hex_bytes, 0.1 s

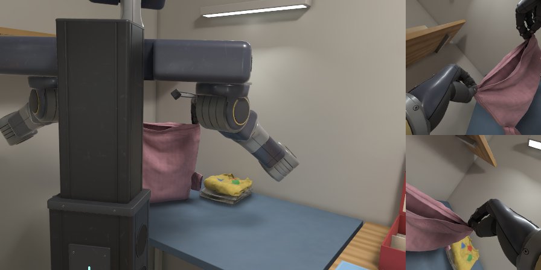R -22 152 1262, -7 88 47, -13 -48 87, 0, tips 13 51 120, 21 52 124, 4 57 126, -13 49 121, -27 51 109. L -255 151 1214, 10 88 47, -17 48 -86, 0, tips 17 -50 119, 17 -58 125, 4 -54 123, -12 -53 122, -27 -54 110. Base. Camera 484, 1 16 99, 100 -4 0

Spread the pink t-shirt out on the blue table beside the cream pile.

7DB7E27697AE7CA859FFF8008008008008008008008008008008008008008008008227C17A2843825843FFF800800800800800800800800800800800800800800800800800800
